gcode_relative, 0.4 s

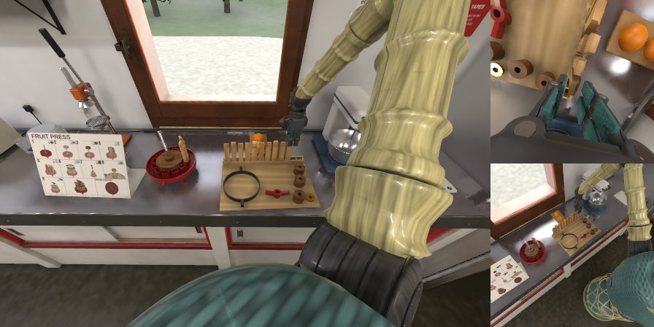R 535 -714 167, 0 -1 -100, 79 -61 0, 28. Base. Head -40 45. Camera 113 -53 752, 54 -45 -71, -64 -77 0

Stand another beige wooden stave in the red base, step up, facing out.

G91 G1 X0.0 Y-0.8 Z-8.7 A0.2 B0.1 C0.0 S28.4
